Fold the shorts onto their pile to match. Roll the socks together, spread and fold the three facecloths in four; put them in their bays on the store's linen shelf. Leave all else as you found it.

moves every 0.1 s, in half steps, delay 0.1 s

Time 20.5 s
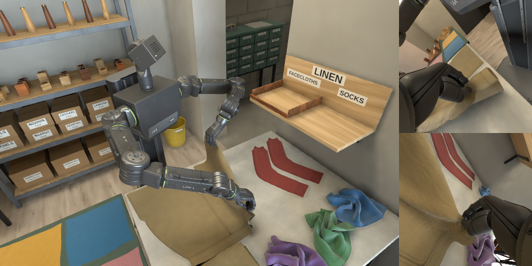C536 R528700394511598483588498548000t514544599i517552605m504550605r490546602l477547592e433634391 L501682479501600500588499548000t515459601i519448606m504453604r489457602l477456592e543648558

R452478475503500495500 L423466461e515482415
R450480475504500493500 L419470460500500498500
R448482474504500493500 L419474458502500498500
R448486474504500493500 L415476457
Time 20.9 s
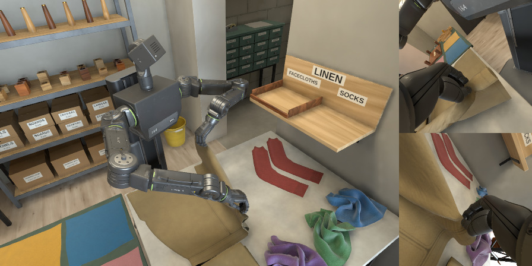C536 R521697390515598484588494547000t514544599i517552605m504550605r490546602l477547592e424633388 L489677473503600501588497548000t515459601i519448606m504453604r489457602l477456592e545645544

R448488474506500493500 L415480457500500498500
R450492475506500493500 L415486457500500498500
R450494475504500493500 L415492459500500498500
R450498475504500493500 L415498459500500498500
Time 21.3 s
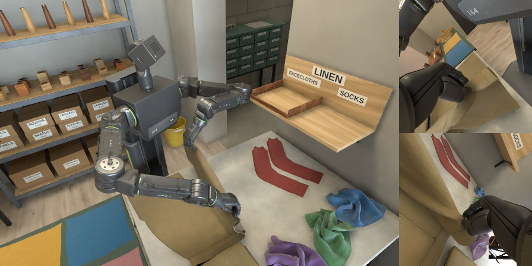C536 R513696386519597487588490547000t514544599i517552605m504550605r490546602l477547592e414635385 L475674465504600502588495548000t515459601i519448606m504453604r489457602l477456592e544645527

R450502477504500493500 L413504458500500498500
R452510469506500493500 L417514449500500498500e465494398
R451510473504500493500 L414516453500500498500
R449508479504500493500 L414520461501500496500
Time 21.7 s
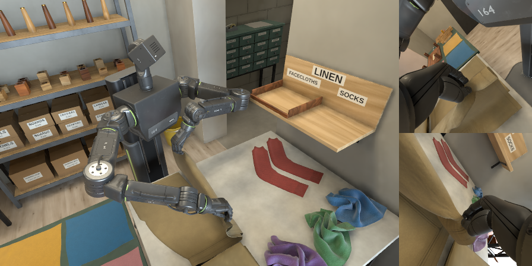C536 R505697381523597489587485547000t514544599i517552605m504550605r490546602l477547592e405638384 L462676458505600503588494548000t515459601i519448606m504453604r489457602l477456592e539644510

R451508481504500493500e453512500 L416522463
R453512480504500493500 L422526462
R458518478504500493500 L424530463500500498500
R458522478504500493500 L428538464
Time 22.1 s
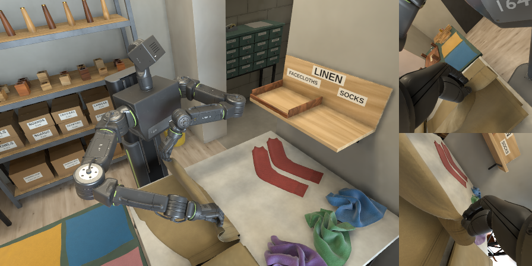C536 R499698378526596491586481547000t514544599i517552605m504550605r490546602l477547592e399640384 L451679452507600504588492548000t515459601i519448606m504453604r489457602l477456592e533644499

R459526481504500493500 L430546464500500498500
R459528481504500493500 L432554467500500498500
R463530484504500493500 L435556469
R468528487503500495500 L446552474498500498500e450538465
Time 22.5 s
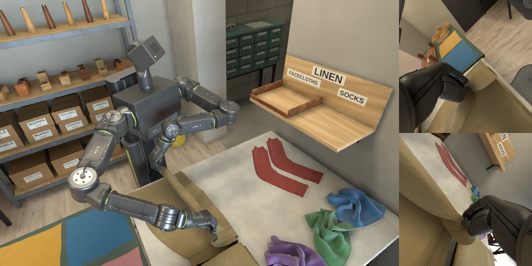C536 R492702375530595493585476546000t514544599i517552605m504550605r490546602l477547592e393644385 L439687446508600505587490548000t515459601i519448606m504453604r489457602l477456592e524647488

R475524491503500497500 L459542481498500498500e458536475
R487514495 L476526489
L488514497
hold
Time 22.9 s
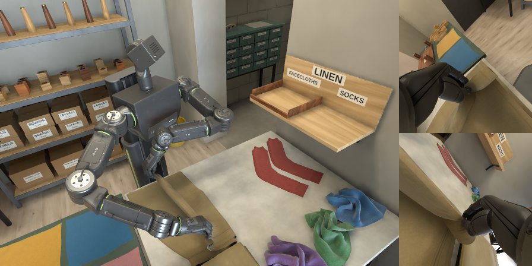C536 R489706373532594495585474546000t514544599i517552605m504550605r490546602l477547592e390647386 L433694442510599505587489548000t515459601i519448606m504453604r489457602l477456592e516653483

R500498502
hold
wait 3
R503498503 L503498505
R505498503
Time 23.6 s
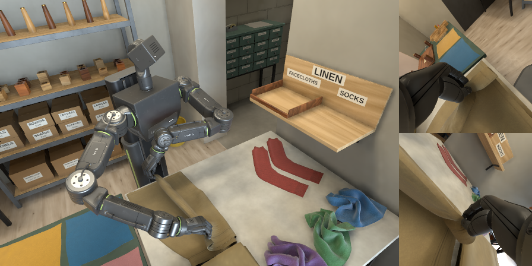C536 R489706373532594495585474546000t514544599i517552605m504550605r490546602l477547592e390647386 L433694442509599505587490548000t515459601i519448606m504453604r489457602l477456592e516653483

hold
hold
hold
hold
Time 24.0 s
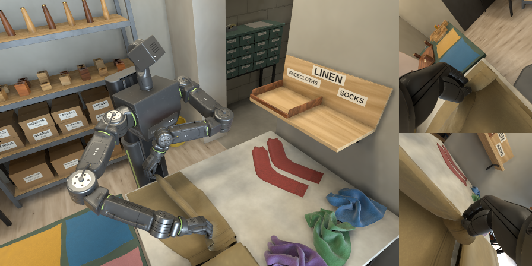C536 R489706373532594495585474546000t514544599i517552605m504550605r490546602l477547592e391647386 L433694443509599505587490548000t515459601i519448606m504453604r489457602l477456592e516653483

R496504501501500496500 L492510498
R490510500 L483522494
R484520497504500493500 L474538490502500498500
R483526494504502491500 L468548487e464538488
R483530494504502491500 L468556487e460554493
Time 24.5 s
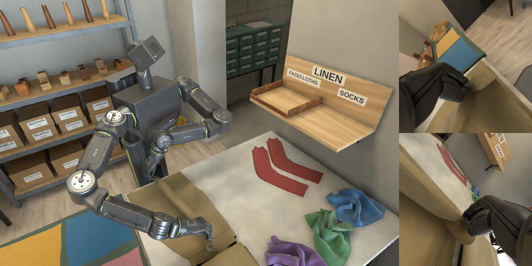C536 R488708372535594496584471546000t514544599i517552605m504550605r490546602l477547592e389650387 L430698441510599505587489547000t515459601i519448606m504453604r489457602l477456592e513656482

R483532494504500491500 L472560490500500498500e458570503
R485532495504500491500 L475562492500500498500e459572507
R484534497504500491500 L479564493500500498500e463564510
R488534497504500491500 L483566494500500498500e464562513
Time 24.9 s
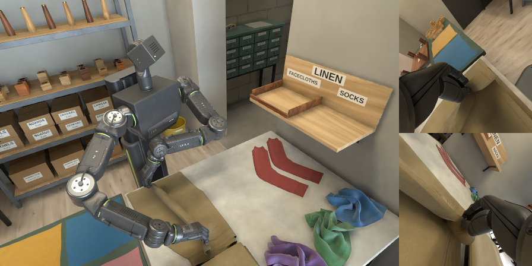C536 R486714371540592498583465545000t514544599i517552605m504550604r490546602l477547592e387654388 L426707439511599506587488547000t515459601i519448606m504453604r489457602l477456592e507667482

R488534497504500491500 L485566495500500498500e466562517
R492528498504500493500e499540512 L490558498e469556520
R494522499501500494500 L494544501500500498500e476544517
R496514499501502496500 L495526503e483528513
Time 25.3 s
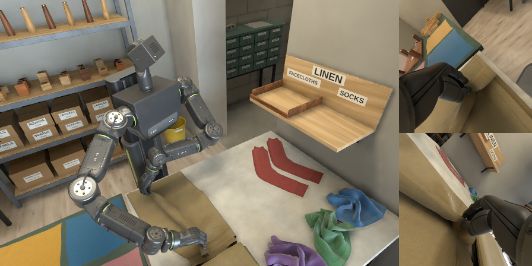C536 R484719370544590500581460544000t514544599i517552605m504550604r490546602l477547592e387660390 L424717438511599507587487547000t515459601i519448606m504453604r489457602l477456592e502676485

hold
hold
R501500504500500500500
R502498502
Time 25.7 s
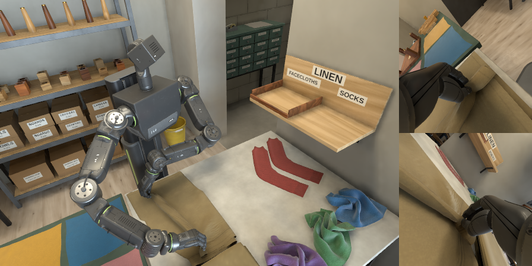C536 R484720370545589500580459543000t514544599i517552605m504550604r490546602l477547592e387661390 L423720438512599507587486547000t515459601i519448606m504453604r489457602l477456592e501677486

hold
R500498502
R498498500 L500500502
R497498497 L496500499498500502500
R495498493t503517490i499479492m500492497e504508501 L494500499497500505500t502474483i498525489m500509496l500499500
R492498490500498502500t502513493i500482494m500494498e502510502 L491500496494500507500t500487493i498517494m500505498r500498500l500497500e494516509
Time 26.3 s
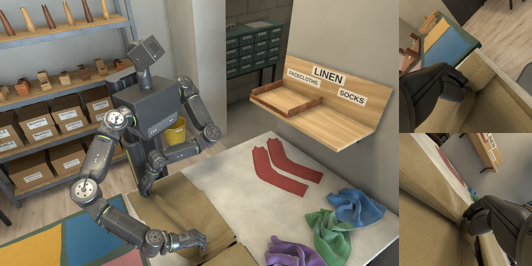C536 R484720370545589500580459543000t514544599i517552605m504550604r490546602l477547592e387661390 L423720438512599507587486547000t515459601i519448606m504453604r489457602l477456592e501677486

R488496489t501511494i498484494m500495498e500508502 L489498495494500511500t498507501i499504498m500496500r500492500l500493500e495522515
R486494491499498506500t499499500i497492497m500501500r499504500l500504500 L487496495491500514500t498516503i500497499m500492501r500488500l500489500
R483492492497500505500t498486504i498499499m500506501r499507500l500506500 L487492495490500516500i500500499m500494501r500493500l500492500
R483490492496500507500t498476505i499507500m500512502r500510500l500510500 L491492496491500514500t498517502i501493500m500491501r500491500l500491500
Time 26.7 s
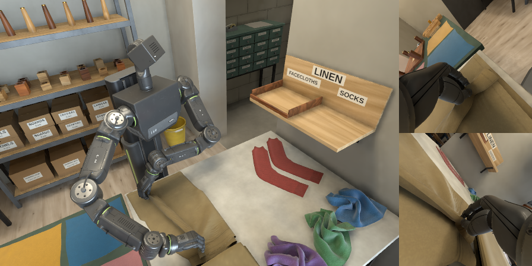C536 R482720368544590501581460544000t514543600i519552606m503547604r489548602l477549592e386661391 L421720436505600503588494548008t513469603i517448605m503448605r489448602l477448592e500681489

R483490494497500505500t498481505i499503500m500508502r500506500l500506500 L493490496493500513500t499507501i500497500m500496500r500496500l500496500
R483490494497500505500t499485502i500508500m500508501r500508500l500509500 L493490496496500509500t500507500i500493500m500494500r500493500l500493500
R483488494497500505500t500496500i500502500m500502500r500503500l500504500 L493490496496500507500t501501500i500497500m500498500r500497500l500496500
R485488495496500507500t500495500i500506500m500506500r500507500l500507500 L495490497497500505500t500504500i500495500m500495500r500495500l500494500
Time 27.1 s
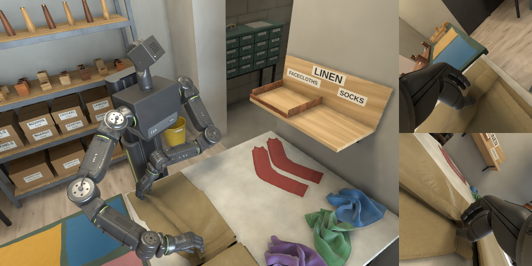C536 R479719366541591499582464545025t512520605i518557605m503558606r489558602l477559592e384659390 L420718435499600499588501548026t512481605i517442605m503441605r489441602l477440592e500682490

R485486495496500507500t500499500i500502500m500502500r500503500l500502500 L495490497497500505500m500497500l500497500
R485486495496500507500t500495500i500505500m500505500r500505500l500505500 L496488499497500505500t500504500i500496500m500496500r500496500l500496500
R484486497496500507500t500497500i500503500m500502500l500503500 L496488499497500505500t500503500i500497500m500497500r500497500
R484486497496500507500t500495500i500505500m500504500r500504500l500504500 L496486499497500505500t500504500i500496500m500497500r500496500l500496500
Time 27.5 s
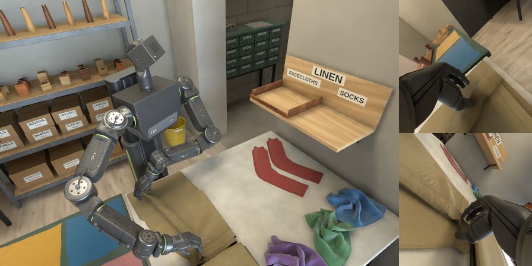C536 R476717365537593497583468545033t512517605i518562605m503562606r489563602l476564592e383657390 L419717434496600498588505547034t512484605i518437605m503437605r489437602l476435592e500682490

R484486497497500505500i500503500 L498486500497500505500t500504500i500496500m500497500
R485484495495500505500t500496500i500503500m500504500r500504500l500503500 L498486500497500505500m500497500r501497500l500497500
R486486497497500505500t500497500i500503500m500503500l500503500 L498488502497500505500t500503500i500497500m500497500r501497500l500497500
R488486499497500505500 L500488502r500498500
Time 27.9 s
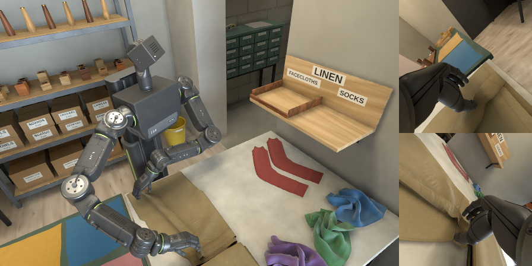C536 R474715364534594495584472546041t512512605i518566605m503566606r489567602l476568592e381654389 L418715434493600496588508547042t512488605i518433605m503433606r490433602l476431592e501683490

R492490500 L500492502497500503500i500499500
L500494502
hold
hold
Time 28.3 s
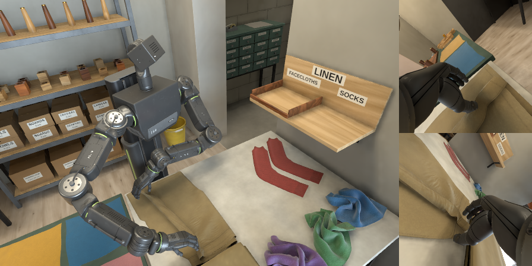C536 R472714363532594494585474546044t512511605i518568605m503568606r489568602l476570592e380653389 L418714434491599495587511547045t512489605i518432605m503432606r489432602l476429592e501683491

R500498502
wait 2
R499492516498500508500t501499500m500501500r500501500l501501500 L507494504500500502500r500499500
R499484533497500516500t501498500i500501500r500502500l501502500 L513488505497500503500t500501500i500499500m500499500l501499500
R499478551497498524500 L523484505496500507500
R498476565497498530500t500498500i500502500m500502500l500501500 L529484506494500509500t500502500i500498500m500498500r500499500l500499500
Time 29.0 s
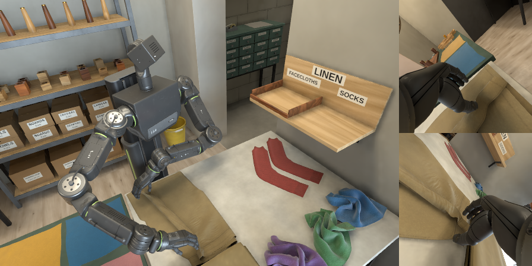C536 R472713365529595494586477546045t513510605i518568605m503568606r489569602l477571592e380652389 L419713434490599494587511547045t512490605i518432605m503432606r489431602l477429592e502683491

R495478571496498536500 L536486504494498511500r500499500
R494482574496498538500r500501500l500501500 L536488502493498513500r500498500l500499500
R492486572496500538500 L539492500493500513500i500499500m500499500
R492492574496500538500 L539496498493500513500
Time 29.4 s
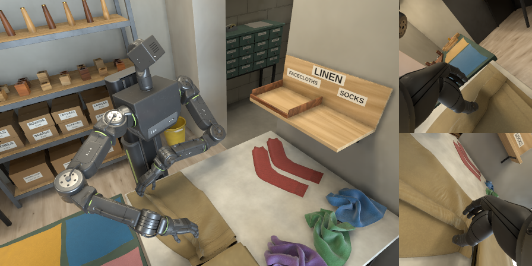C536 R471710375512599492588493548049t513509605i518570605m503570606r489570602l477572592e380647388 L424711434485598491586518547049t512491605i518430605m503430605r489430602l477428592e507683495

R491498578494500536500 L544502495493500513500
R490504582493500533500e528490492 L546506494493500513500
R488514581493502533500e528492492 L549512490493500513500
R487522577493502531500 L548520488493500513500
